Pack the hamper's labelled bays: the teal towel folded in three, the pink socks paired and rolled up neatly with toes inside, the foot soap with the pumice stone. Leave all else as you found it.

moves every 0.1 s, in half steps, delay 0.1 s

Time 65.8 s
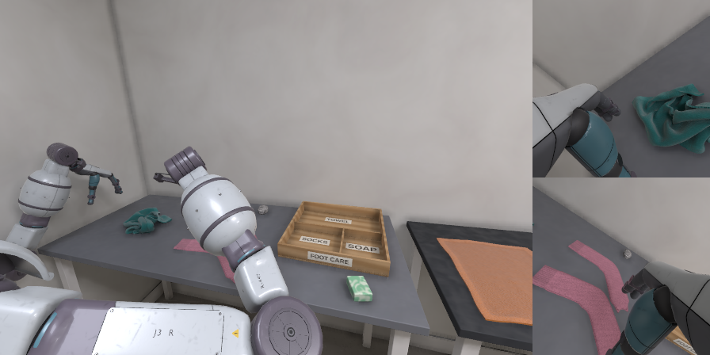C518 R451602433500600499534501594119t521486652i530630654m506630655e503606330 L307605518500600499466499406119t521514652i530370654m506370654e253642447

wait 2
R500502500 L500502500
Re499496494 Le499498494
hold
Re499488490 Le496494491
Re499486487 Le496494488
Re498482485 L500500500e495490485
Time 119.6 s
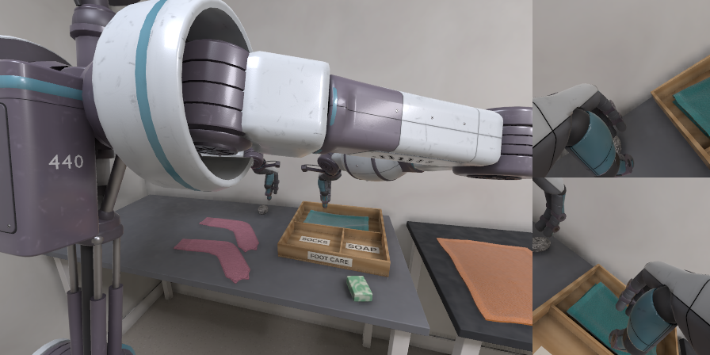C518 R549610486502600508515492599034t521531653i530585655m506586655e599531357 L493610517503600508466508406040t521472653i530411655m506411655e370546479

R402516472497484501500e493514515 L391516508497498501500e399494484
R401514473499484502500e494514517 L389514508e400492480
R402516472499482502500 L389514508e400492475
R402518472497482501500 L390516506499498502500e402490472
R404514473498482499500 L391514508e404486468
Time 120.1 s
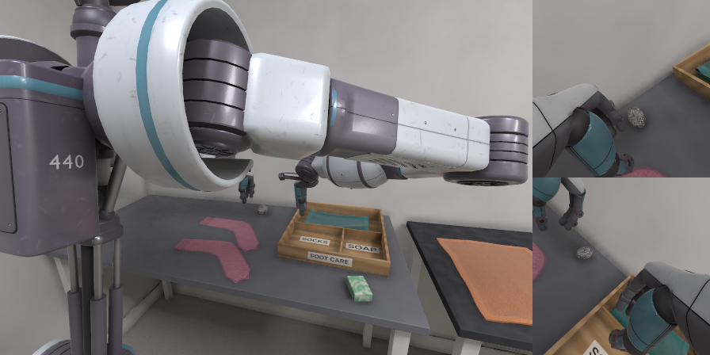C518 R526614479501600507501493600034t521531653i530585655m506586655e597535361 L467614519503600507468507406040t521472653i530411655m506411655e343545473

R404514473497482501500 L391512508497498501500e406484465
R404516473499482502500 L390516506e407484460
R403514474499482502500 L389514508497498501500e411482458
R401514473500482500500 L389514508e414478453
R402516472497482501500 L390516506499498502500e418478451
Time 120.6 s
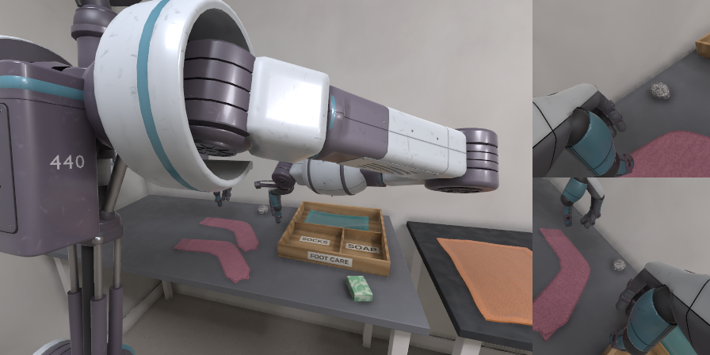C518 R498618471500600506483494598034t521531653i530585655m506586655e593542370 L435617521502600506469506405040t521472653i530411655m506411655e319540463

R404514473497482501500 L390514506499498502500e420474450
R414514475497484501500 L402516505e432478455
R432512481500488500500 L424512504e448482463
R458506488 L453504504
R483504494 L480502502500498500500
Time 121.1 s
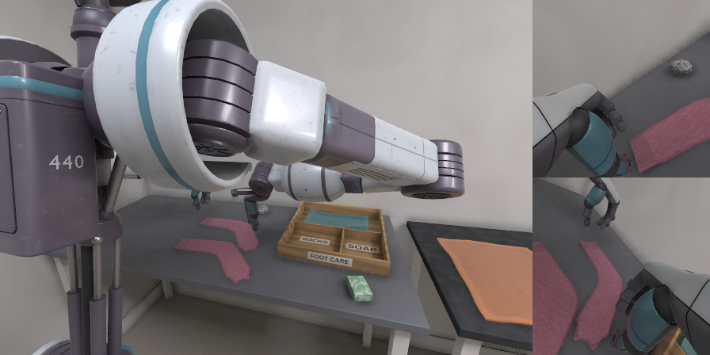C518 R480620466499600505473495596034t521531653i530585655m506586655e587548380 L416620522502600505470506405040t521472653i530411655m506411655e303535452

R498502499499498502500
hold
hold
hold
hold
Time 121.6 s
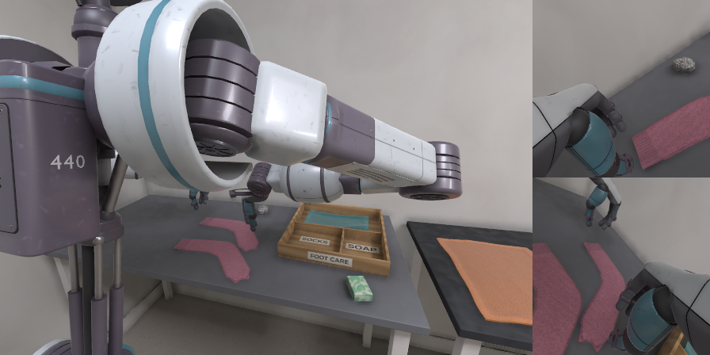C518 R480620466499600505473495596034t521531653i530585655m506586655e587548380 L415620522502600505471506405040t521472653i530411655m506411655e303535452

hold
R502502501 L502500501
hold
hold
hold
R487536513497500498500 L519536514494502501500
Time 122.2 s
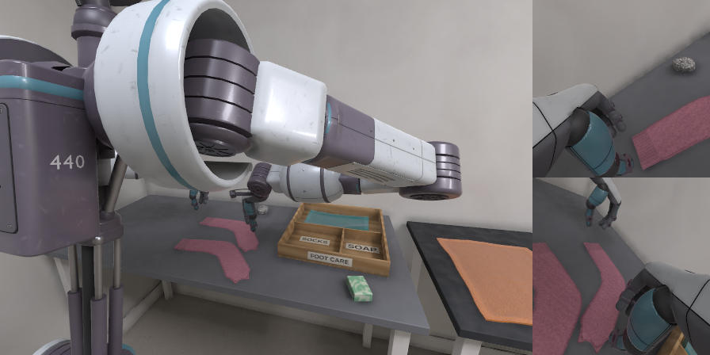C518 R480621466499600505473495596034t521531653i530585655m506586655e587548380 L416620522502600505471506405040t521472653i530411655m506411655e303535452

R476572527492500497500 L535570527492502502500
R473590528492500497500e461544539 L537588528492500502500
R483576523496500500500e470534526 L526576523496500502500
R492564509e480530509 L512564510
R497556498500500500500e487528499 L503556499
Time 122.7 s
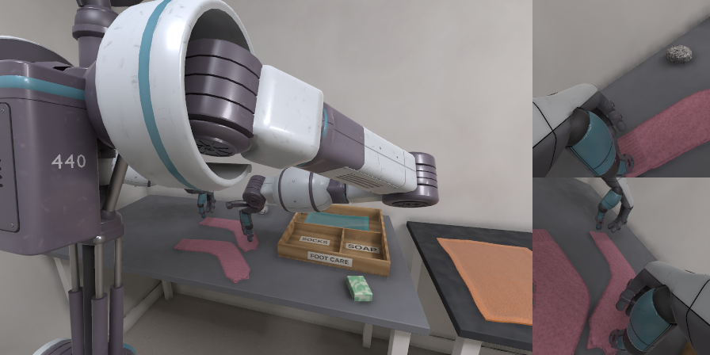C518 R476640471500600500473500596034t521531653i530585655m506586655e580557387 L423639528500600500469500405040t521472653i530411655m506411655e314544458

R499532497 L500532496
L498510499
hold
hold
R501510498
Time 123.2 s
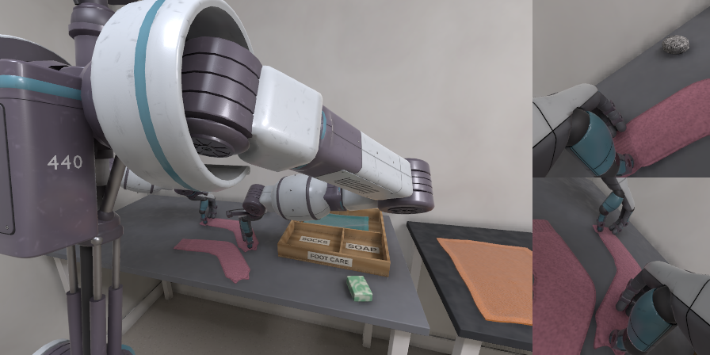C518 R475643471500600500472500596034t521531653i530585655m506586655e579559386 L423642527500600501469501405040t521472653i530412654m506412654e315546458

Rt500502500i500498500m500498500 Lt500499500i500501500m500501500
R502510501t500505500i500495500m500494500 L501506503t500495500i500504500m500505500
R501508503i500494500 L500506504
Rt500505500i500494500m500494500 Li500504500m500504500
Rt501504500i500494500m500494500 Lt500496500i500504500m500504500
Rt501504500i500494500m500494500 Li500504500m500504500
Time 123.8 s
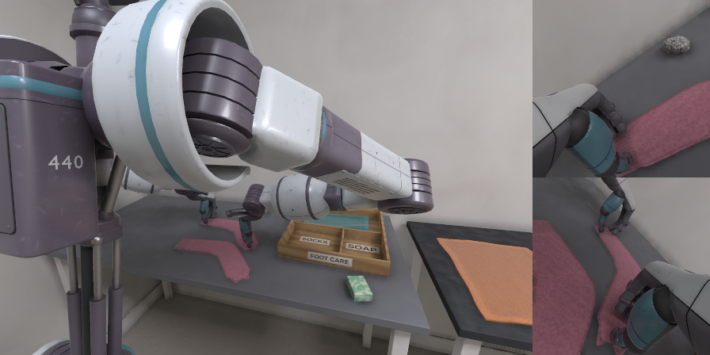C518 R475643471500600500472500596023t521535653i529579655m506579655e578559387 L423642527500600501469501405031t521468653i530416654m506417654e316546458

Rt500505500i500494500m500494500 Lt500496500i500504500m500504500
Rt500505500i500494500m500494500 Lt500496500i500504500m500504500
Rt500505500i501494500m500494500 Lt500496500i500504500m500504500
Rt500505500i501494500m500494500 Lt500496500i500504500m500504500
Rt500505500i500494500m500494500 Lt500495500i500504500m500504500
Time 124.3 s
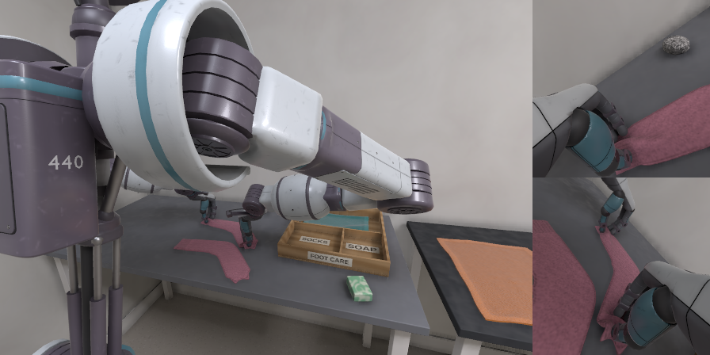C518 R475642471500600501472499596005t521542653i530568655m506569655e578559387 L423642527500600500469500405019t521464653i530423654m506424654e316546458

R504508498t500505500i500494500m500494500 L498506499t500495500i500504500m500504500
Rt500506499i500494499m500494499 Lt500495500i500504500m500504500
Rt500506500m500495499 Lt500495500i500504500m500504500
Rt500503499i500497499m500498499 Lt500494499i500504500m500504500
Rt501510497i499493497m500496498 Lt500494499i500504500m500504500
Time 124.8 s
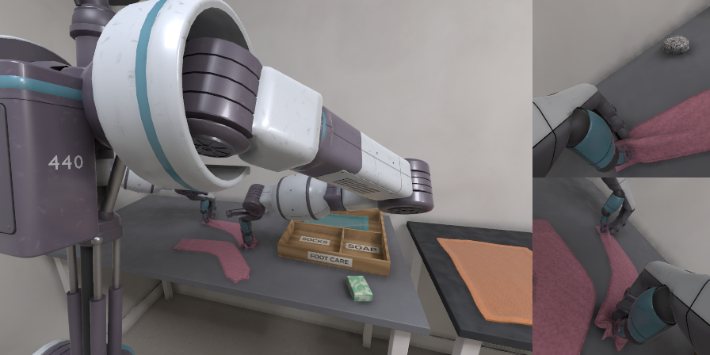C518 R475642471500600500472500596000t521546654i530563655m506563655e579559387 L423642527500600500469500405009t521459654i530428654m506430654e315546458

Rt502517494i499487495m501493497 Lt500494500i500505500m500504500
Rt502522492i499485494m501492496 Li500505500m500504500
R503504499 L498502499t500495500i500505500m500504500
R504484500 L499480502t500493499i500506499m500505500e495484504
R506460501 L501452503t500493499i500507499m500505500e492472505
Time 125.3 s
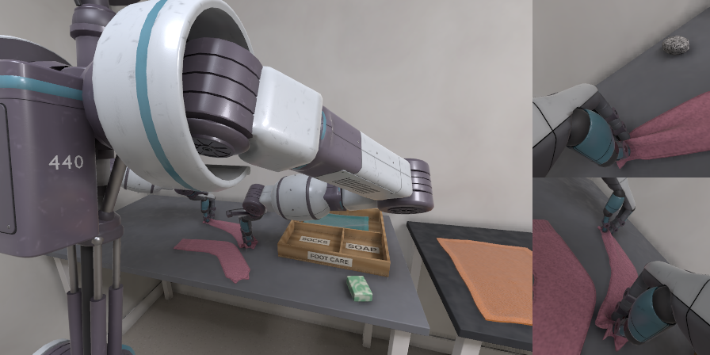C518 R475642471500600500472500596000t521547653i531561655m506562655e579559387 L423641527500600500470500405000t521454654i530434655m506436655e315545458

R508442498 L505432496500498500500t500493498i500505498m500501499e489468503
R509440489500498500500 L507434478500496500500t501485495i499510496m500504497e487474499
R514446478498494499500 L508446458497494501500t502477492i499515494m501507496e486482496
R520446475498494499500 L507450448499492502500t502474491i499515494m501507497e485486493
R522446469500492500500 L509452444500492500500e487488494
